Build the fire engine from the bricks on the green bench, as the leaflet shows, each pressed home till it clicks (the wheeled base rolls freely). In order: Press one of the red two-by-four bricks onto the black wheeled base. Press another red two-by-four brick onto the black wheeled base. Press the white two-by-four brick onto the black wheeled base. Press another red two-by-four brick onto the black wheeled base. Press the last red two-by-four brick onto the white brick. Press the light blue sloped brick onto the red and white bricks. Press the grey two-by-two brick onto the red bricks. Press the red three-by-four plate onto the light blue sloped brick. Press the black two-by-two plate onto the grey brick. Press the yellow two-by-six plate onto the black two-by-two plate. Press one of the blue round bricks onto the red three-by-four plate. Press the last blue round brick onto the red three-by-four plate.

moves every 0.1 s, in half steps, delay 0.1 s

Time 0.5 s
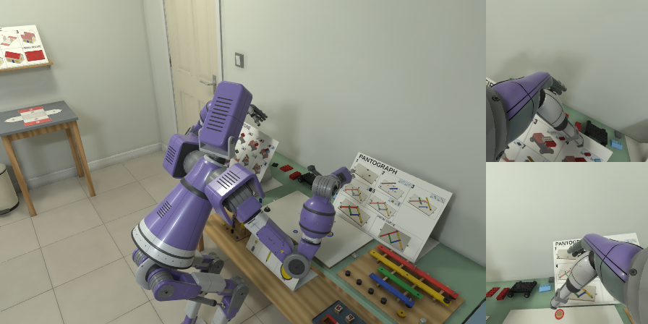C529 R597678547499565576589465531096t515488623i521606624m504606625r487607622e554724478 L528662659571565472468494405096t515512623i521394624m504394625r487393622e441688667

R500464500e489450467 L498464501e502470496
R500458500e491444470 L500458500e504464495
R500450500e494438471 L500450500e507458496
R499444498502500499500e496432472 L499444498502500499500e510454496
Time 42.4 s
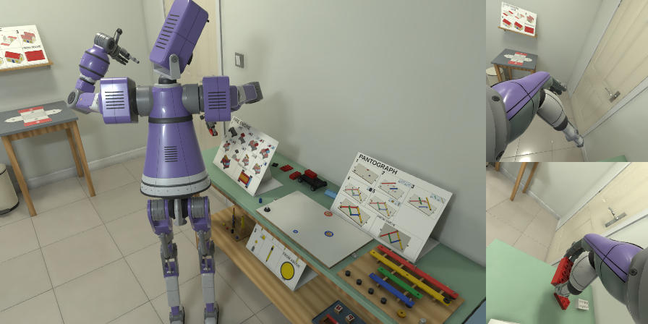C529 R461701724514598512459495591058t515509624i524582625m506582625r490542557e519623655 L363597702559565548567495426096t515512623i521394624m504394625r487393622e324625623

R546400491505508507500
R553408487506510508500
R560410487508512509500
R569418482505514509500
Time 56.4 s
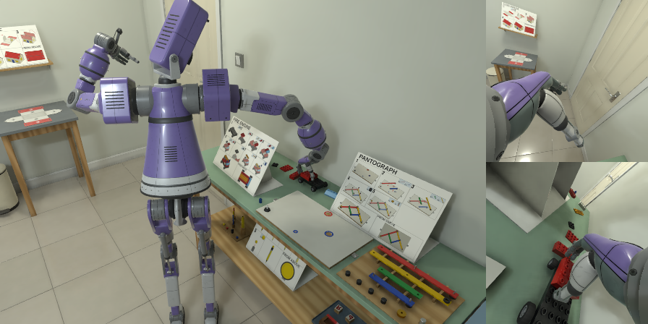C529 R587733642518598512444500583076t515501624i524591625m506592625r490540563e556626602 L363597702558565548567495426096t515512623i521394624m504394625r487393622e324625623

hold
hold
R500482500t500505500i500494500m500495500
R499460502t500510500i500488500m500489500
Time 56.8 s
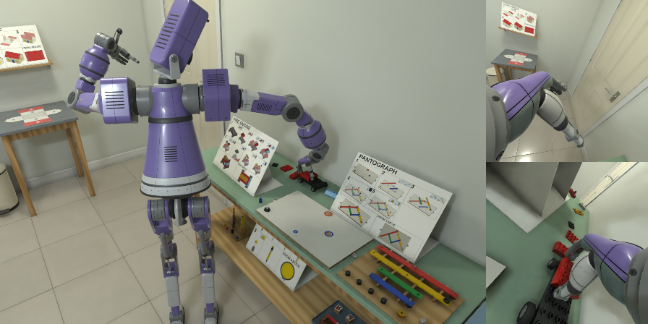C529 R587732642518598512444500583072t515503625i524590625m506590626r490540566e557625601 L363597702558565548567495426096t515512623i521394624m504394625r487393622e324625623

R494436508503504500500t500511500i500488500m500488500
R486422517504508501500t500510500i500495500m500495500
R477410531507514504500t500503500i500497500m500496500
R469410544509520505500t500502500e501424452
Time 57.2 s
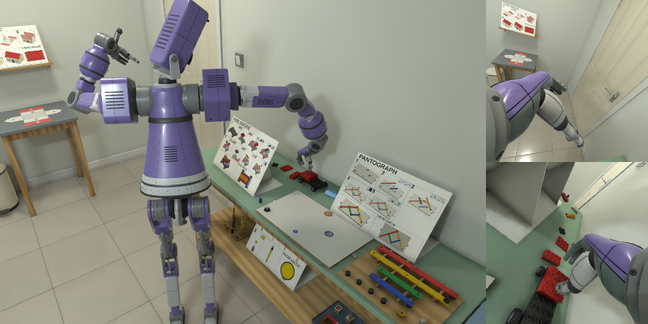C529 R585716646518597514449497586050t515515625i524579625m506579626r490540566e559609594 L363597702558565548567495426096t515512623i521394624m504394625r487393622e324625623

R464412556511526506500t500502500i500498500m500497499
R460418560512528507500t501512498i500493499m500494498r500500498
R459420565509528508500t500502500i500499500m500499500r500500501
R458424569508530509500t500498500m500502500r500500501
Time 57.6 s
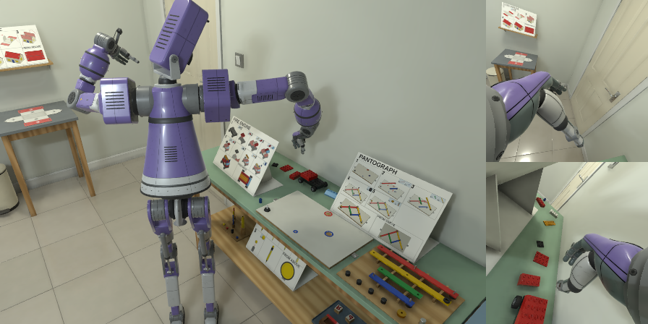C529 R576697659517597517468489594038t515522624i524574625m506574624r490540565e558597586 L363597702558565548567495426096t515512623i521394624m504394625r487393622e324625623

R460428570505528509500i500503501m500503501
R460428573504528511500
R459434575501524511500
R453438578498520512500
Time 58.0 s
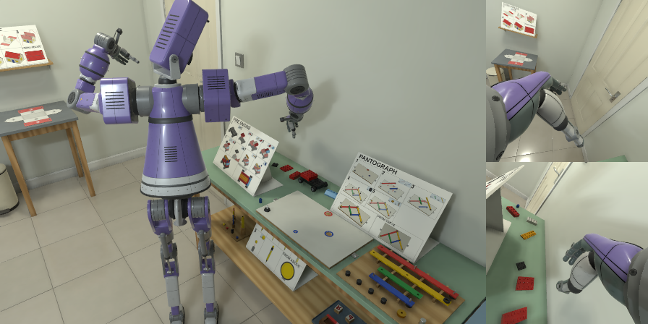C529 R567682675514598517490485598046t515516624i524577626m506577625r490540566e556589589 L363597702558565548567495426096t515512623i521394624m504394625r487393622e324625623

R446448580500516510500
R438456584504510508500
R431464583508504506500
R425476581509500505500
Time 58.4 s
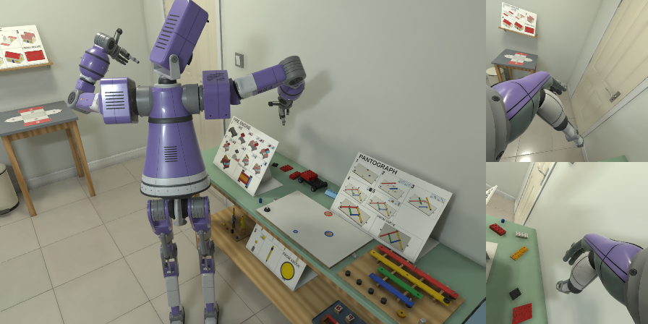C529 R554673692509598517499483599046t515516624i524577626m506577625r490540566e555587599 L362597702558565548567495426096t515512623i521394624m504394625r487393622e324625623

R422486578513500503500
R422492575516498500500
R419492576520496498500
R423498571520498498500
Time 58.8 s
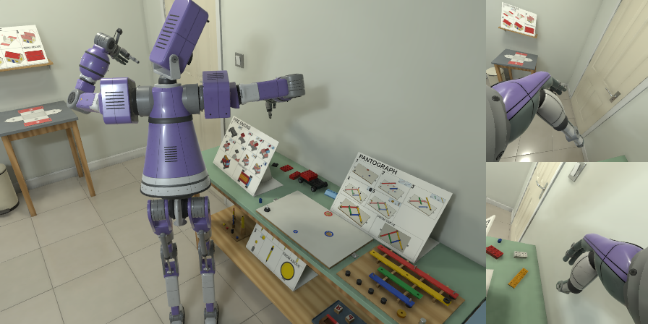C529 R537670708508596526498474596046t515516624i524577626m506577625r490540566e558611604 L363597702558565548567495426096t515512623i521394624m504394625r487393622e324625623

R427500566520498498500
R433500559517498498500
R447500545513498497500
R462502531510498498500
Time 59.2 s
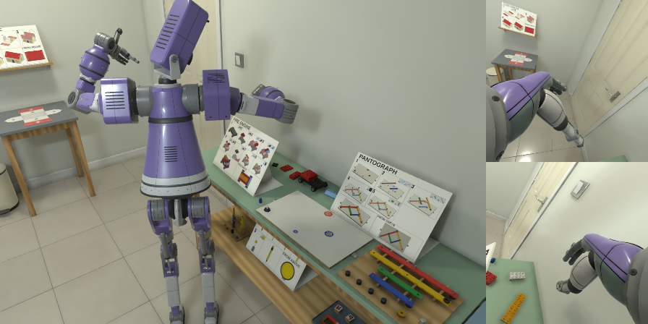C529 R524670721509592537496463593046t515516624i524577626m506577625r490540566e551636612 L363597702558565548567495426096t515512623i521394624m504394625r487393622e324625623

R482502516
hold
hold
hold
B501500501
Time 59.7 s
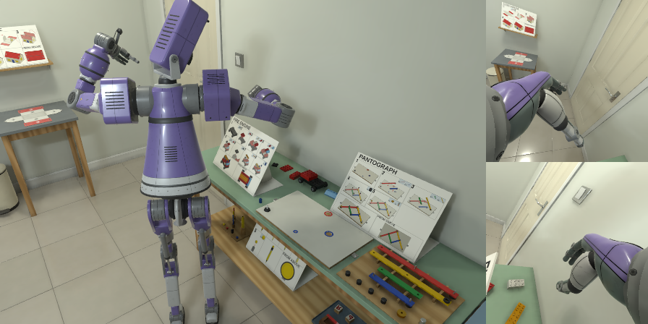C529 R521670724509591540495461592046t515516624i524577626m506577625r490540566e549639613 L363597702558565548567495426096t515512623i521394624m504394625r487393622e324625623

B507498509
B519495525
B532491542
B543489555
